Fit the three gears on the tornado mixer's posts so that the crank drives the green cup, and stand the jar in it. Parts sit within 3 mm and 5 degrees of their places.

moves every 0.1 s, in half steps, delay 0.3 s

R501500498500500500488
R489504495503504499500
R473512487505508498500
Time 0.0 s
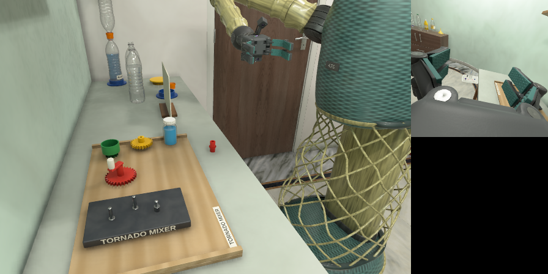C527 R549537456525507403403503475112e518485621

R451524477510514498500
R429534468512520497500
R416540462515524496500
R411542460518524495500
R408542461520526496500
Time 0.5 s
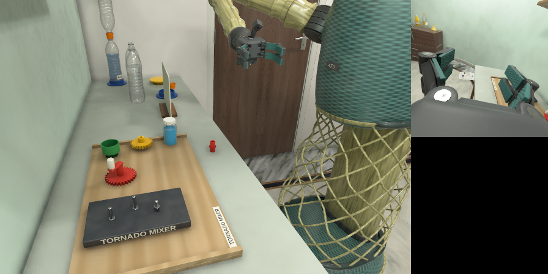C527 R538542452515513402401507485100e516483616

R408542461520528496500
R408542461520528496500
R408542461519528498500
R407540463517528497500e508438389
R409542463518526495500
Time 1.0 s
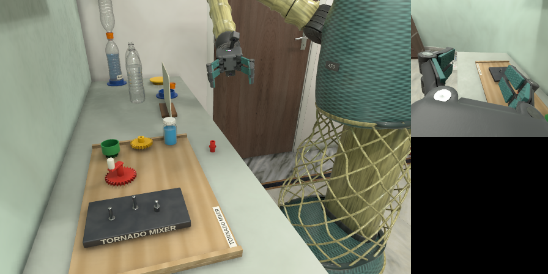C527 R514554441494529404401512510100e514465593

R410542462518526495500
R410540462520528496500
R410540462519528498500e525456368
R410540462519528498500e524470370
R409542463520528496500
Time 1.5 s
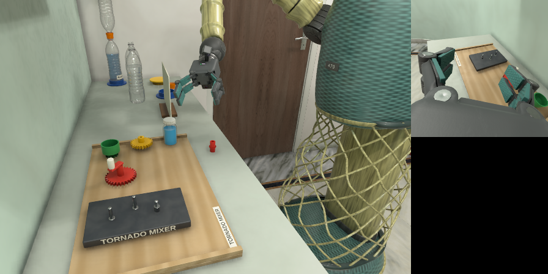C527 R489565431474544414407513535100e516452563

R410542462518528495500
R412540461517526497500e540492355
R415538464517526497500e552496343
R416536467517526497500e561506339
R415536464517526497500e560524340
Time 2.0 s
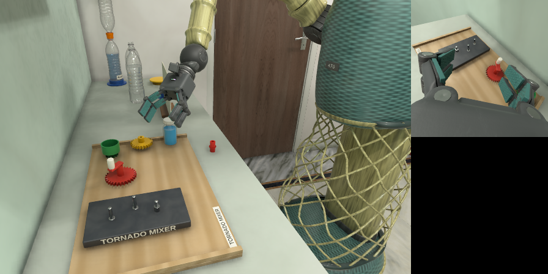C527 R464577421458559431419510557100e522449528

R417534465517524497500e552540357
R427532468517522497500
R443526475512518499500
R461516484509514500500
R477508492
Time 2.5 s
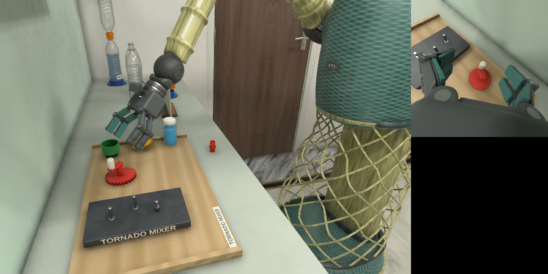C527 R442587411448570451433503574100e534457493

hold
hold
hold
hold
R498512495500502500460
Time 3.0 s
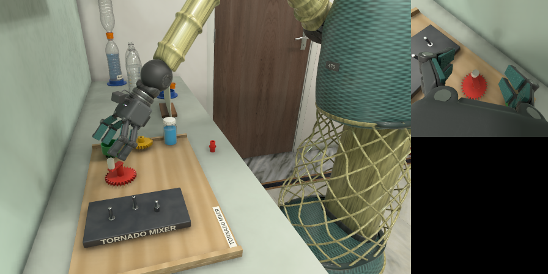C527 R436590409446572457438500578100e536462485

R494524493500502500460
R495530491500500500460e501526479
R496528494500500500460
R499522497500500500474
R500512500
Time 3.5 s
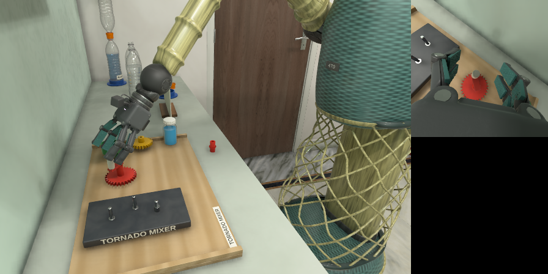C527 R435594408446572457438500579058e536466482

hold
hold
R501500498
R501500498500500500467
R500500500
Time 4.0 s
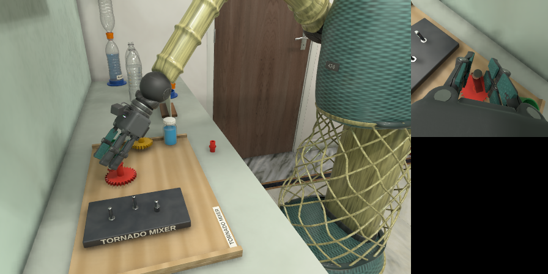C527 R435598408446572457438500579033e535469481

hold
hold
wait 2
R502482490
R506464474500498500500
R512454446500496500500
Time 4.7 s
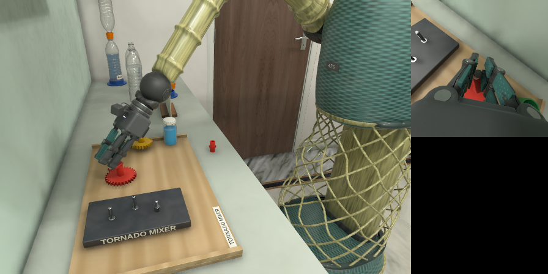C527 R435598407446572457438500579016e535469481

R518452424500492500500
R519458407500490500500e497504501
R519462403500490500500e484516506
R520464397500490500500e477528507
R519468398500488500500
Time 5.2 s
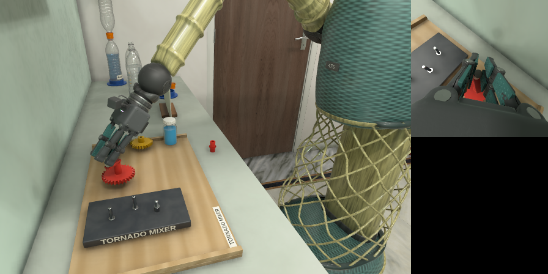C527 R438588394447572455435500576016e537467480

R520480406497488501500
R519488414497492501500
R516500434500494500500e489544486
R512510457e490538489
R505516480e495524491
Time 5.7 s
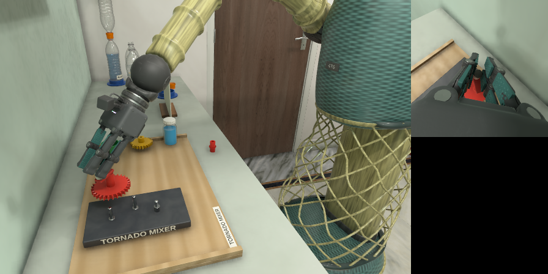C527 R443580368452572450428500570016e532477479

R503514493
hold
hold
R500500500
hold
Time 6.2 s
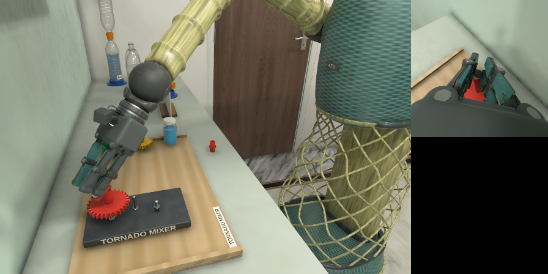C527 R445582359453572450427500568016e531483477

hold
R499500502
R497502505
R498506504
R499508502
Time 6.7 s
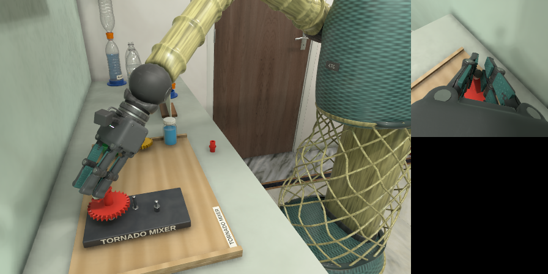C527 R445583359453572450427500568016e530484477

R502510501
R502510501
R500510500
R501510498
R500510500
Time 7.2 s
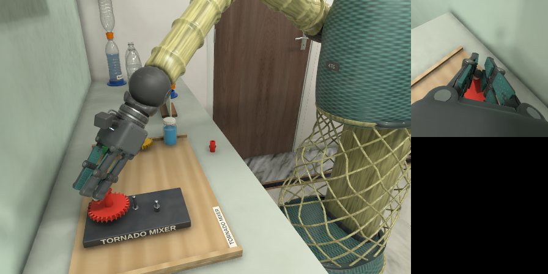C527 R444585360453572450427500568016e530485477

R500510500
R500510500
R500510500
R500510500
R500510500
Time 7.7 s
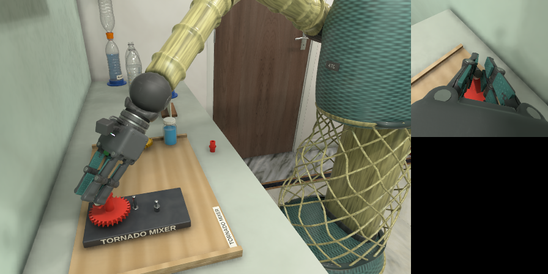C527 R444588360453572450427500568016e530487476

R500510500
R500510500
R500506500
hold
hold
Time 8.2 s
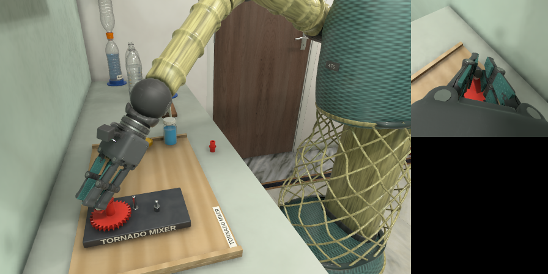C527 R444591360453572450427500568016e530489475

R502502501500500500517
hold
R501500498
hold
hold
hold
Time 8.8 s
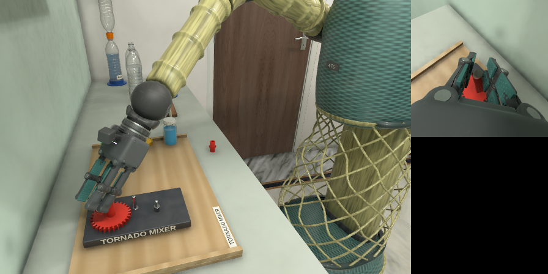C527 R444592360453572450427500568034e530489475

R500480500
R499456502
R502426505
R502416514500498500540
R500432547501498498540
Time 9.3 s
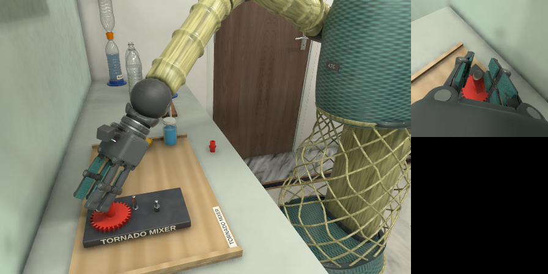C527 R444587360452572450427500568034e530486476

R500464580502498496540e490430557
R500498598504496497529e490440557
R500522602504496495500e487454556
R500534602504496495500e485464555
R500534602e486468553
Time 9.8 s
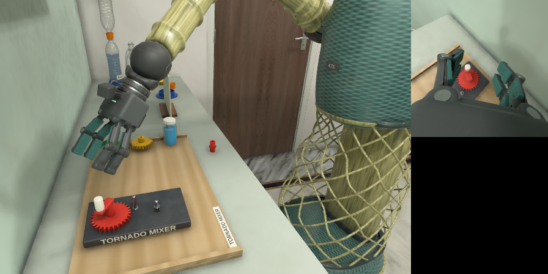C527 R445575378455573450425500567076e529469489

R501532605504498497500e486472553
R502530603504498495500e483476554
R500532602504496495500e482480556
R500532602504496495500e482484558
R500532602504498497500e481486559
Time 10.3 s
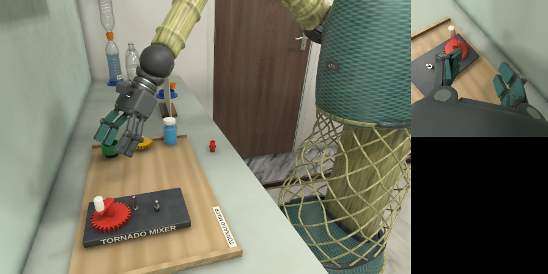C527 R445582403458576450424500565076e526459503

R501528600504498497500e481488559
R501532605505496498500e479490563
R502532603504496497500e477496567
R501532600504498495500e476500570
R502530598504498495500
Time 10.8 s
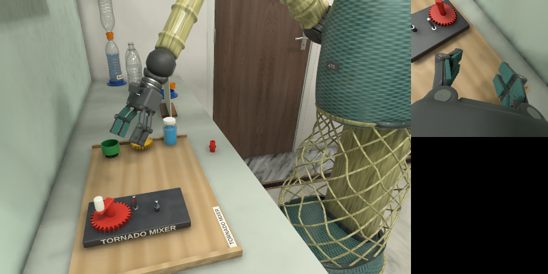C527 R445591431461578451422499562076e522455517

R503526588504496497500
R502522572
R500516551503498499500
R501508531
R502504514
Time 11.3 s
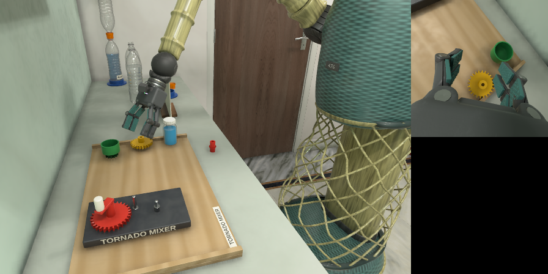C527 R445599456464580452420500560076e517455534

hold
hold
hold
hold
R493512497500500500479
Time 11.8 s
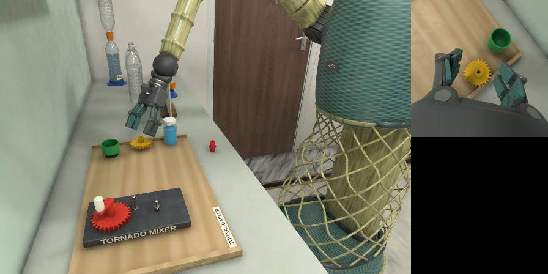C527 R446600460465581453420500559076e516455537

R486524493500500500463
R489528495
R495520497
hold
R501500498
hold
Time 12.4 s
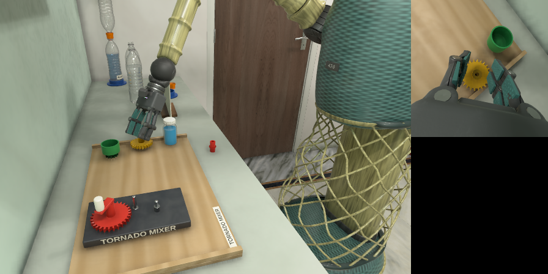C527 R443605459465581453420500559039e514460536

R500502500501500498461
hold
hold
hold
hold
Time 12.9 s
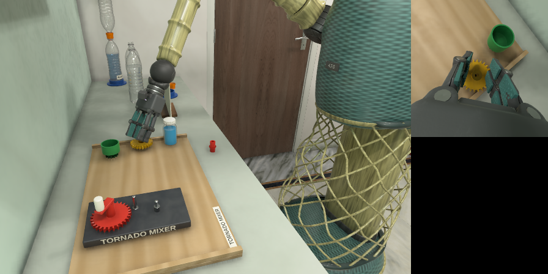C527 R443605459465581453420500559025e513461537

hold
hold
R503482488
R507466472500502500500
R510460445500506500500
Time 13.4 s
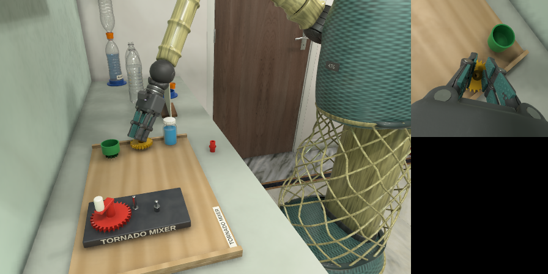C527 R443605459465581453420500559020e513461537

R514462418499510502500
R515466403501514503500
R516470397502516501500
R517474398500516500500
R516478401499516502500
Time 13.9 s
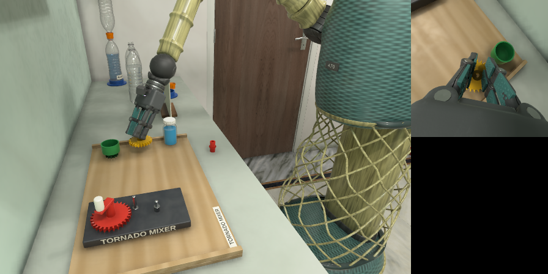C527 R445597445463581454423500564020e522454520

R517480399499516502500
R519478394500516500500
R518478396500518500500
R517480399500516500500
R518482396499516502500e530526441
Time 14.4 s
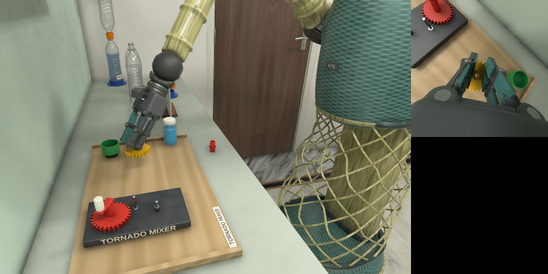C527 R450590417456581461434500575020e535455493

R517484398499516502500e512534457
R517490404500514500500e496542471
R515498416500510500500e482548482
R513508435e477546489
R507516457497502501500e480538495
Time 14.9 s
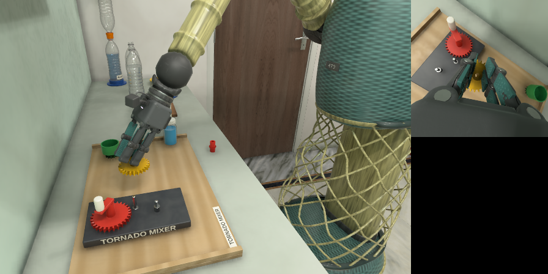C527 R455586388451581469447500585020e540463479

R503516479e485526499
R503514495e488516503
R500506500e492506503
Re497502501
hold
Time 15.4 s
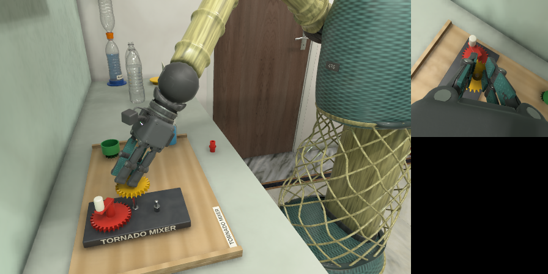C527 R457589376449581471450500587020e535473478

hold
hold
R500500500e493504506
Re489506508
R500506500
R500508500e492508503
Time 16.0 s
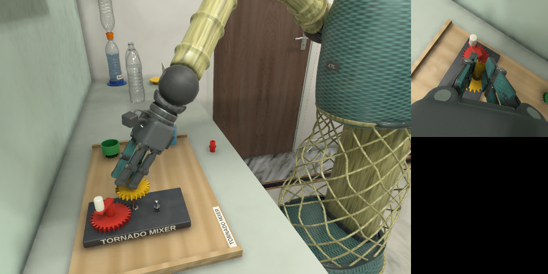C527 R457589376449581471450500587020e535473479

R501510498e492510503
R500510500e492510503
R500512500e492510503
R500510500e493510501
R503510499e493510501
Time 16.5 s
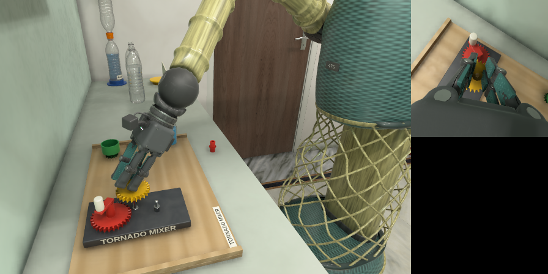C527 R457591375449581471450500587020e532476480

R503510499e493510501
R500510500e493510501
R500510500e492510503
R502512501e492510503
R502510501500494500500e488510506
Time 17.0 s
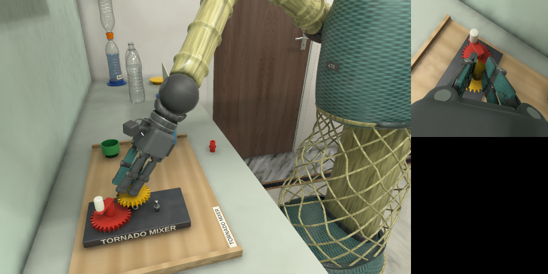C527 R457594375449581471450500587020e530478480

R503506499500484500500
R503504499500476500500
R504504497500474500500
R504502497500472500500
R504502497498472499500
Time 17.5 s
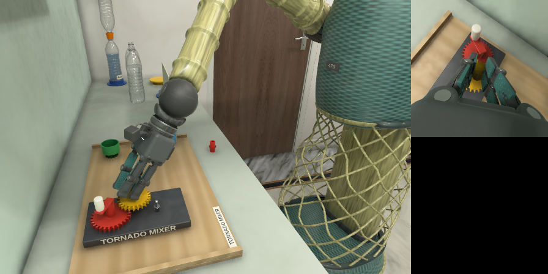C527 R457597375451581467444500583020e527480484

R503504499498478499500
R503508499500488500500
R503510499
R503508499
hold
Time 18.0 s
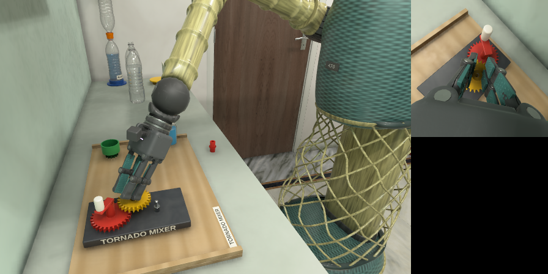C527 R457598375460581456426500568020e519485492

hold
R500500500500500500500
hold
hold
hold
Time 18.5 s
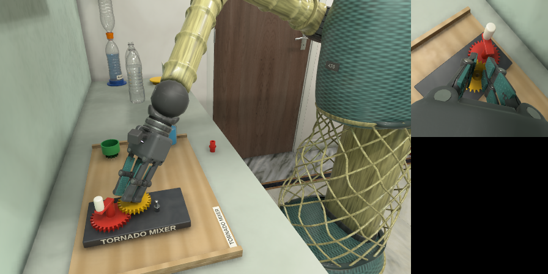C527 R457599375460581456426500567020e519485492

R500500500500500500517
hold
hold
hold
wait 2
R503480499
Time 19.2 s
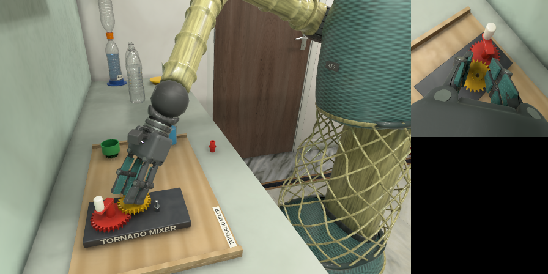C527 R457599375460581456426500567037e519485492

R502460501
R497438512500502500500
R489430528500506500540
R473448553497508501540
R463482578496510503540e503452537
R457508590496512503540e508456526
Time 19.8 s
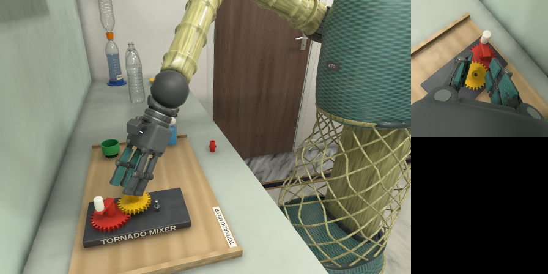C527 R456589377460581457427500568038e519477497

R455516590498512504520
R458520589498512504500
R457520590498512504500
R457518590497512505500
R458520589498512504500
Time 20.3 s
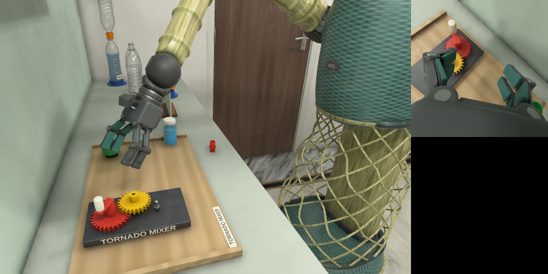C527 R446587398453578459434500575096e521466504

R459520587498512504500
R457522590498512504500
R458522589496512503500
R461520583496512505500
R468516573498510504500e467526575
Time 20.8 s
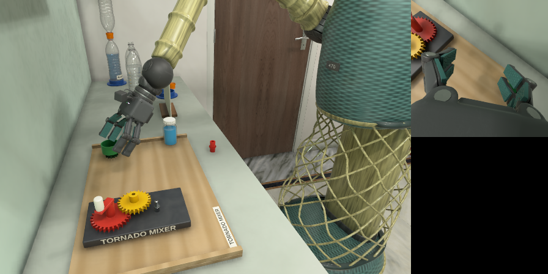C527 R434593423446575462442499582096e516466516

R471514561498508504500e480518552
R480508542499506502500e487512536
R488506525499504502500e491510524
R494502513e497504512
Re498502504
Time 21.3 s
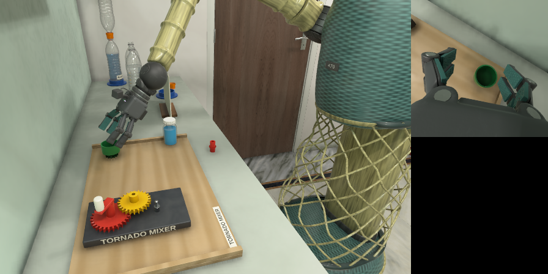C527 R425598444440572466450500587096e507472535

hold
hold
R496510498500500500495
R490522498500500500484
R488530497
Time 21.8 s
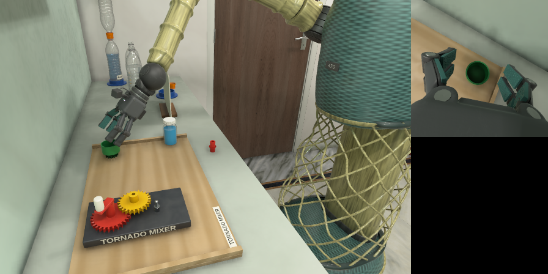C527 R423598446439572466451500587096e507472537

R490528498500500500494
R496520498
R500514500
R500506500
hold
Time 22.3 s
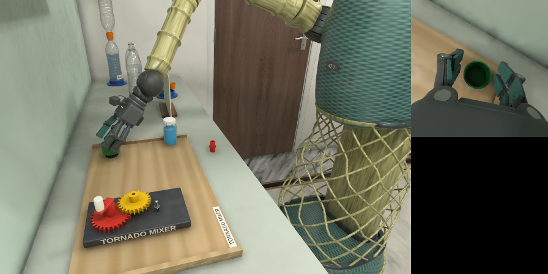C527 R421605446439572466451500587073e504479536

hold
R501498498500500500460
R501500498500500500460
R500500500500500500460
R500500500500500500490
R500500500500500500490
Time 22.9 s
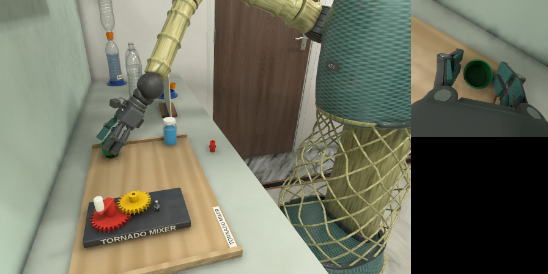C527 R421606445439572466451500587062e504480536

R500500500500500500490
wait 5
R505480494
R513460482
R531448457500498500500
R549450435500496500500
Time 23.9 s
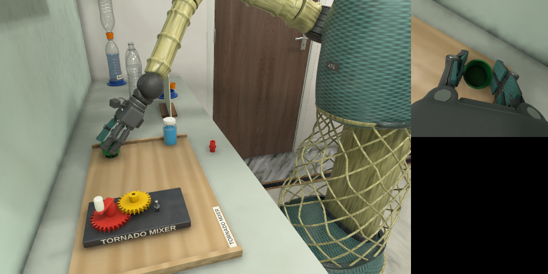C527 R421606446439572466451500587056e505479536

R558462419500494500500e534460438
R561474414501492498500e533470431
R562480410502492501500e528482436
R562484410500494500500
R564486411500492500500
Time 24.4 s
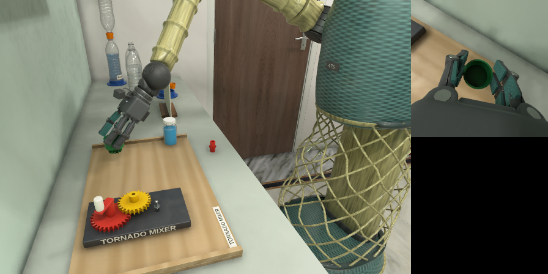C527 R432594430441572464448500586056e512468523

R564484411500492500500
R562484410500492500500e534492437
R562486410500492500500e538494434
R563486408500492500500e536498437
R564488411500492500500e535500439
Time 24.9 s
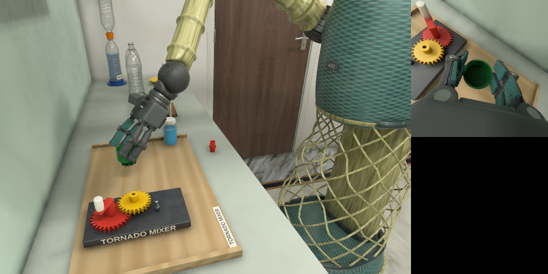C527 R450589405443572460442500582056e520465506

R559494417498494499500e531506444
R554502424498494499500
R541514442
R526520464
R513518482e496520489
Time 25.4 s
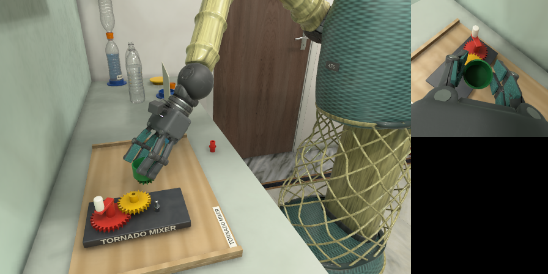C527 R466587381446572456437500578056e530466490

R505512494e488518503
R503508499e488512506
Re495506502
hold
R500498500
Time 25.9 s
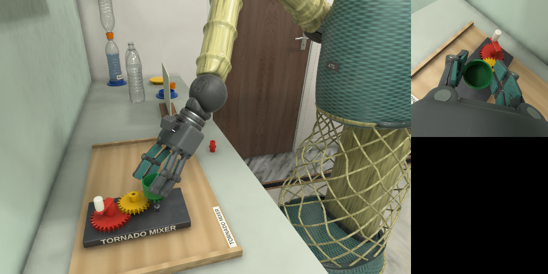C527 R471591373447572456436500577056e529471487

hold
R497500501
R496500500
R497504501
R500508500
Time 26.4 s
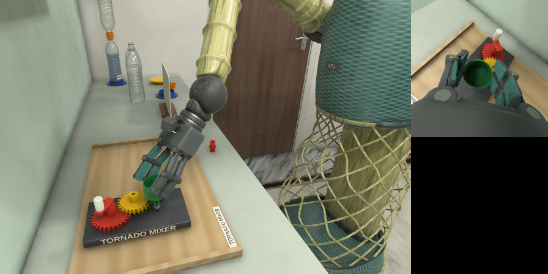C527 R471591373447572456436500577056e529472487

R500510500
R500512500
R500512500
R502510501
R502510501
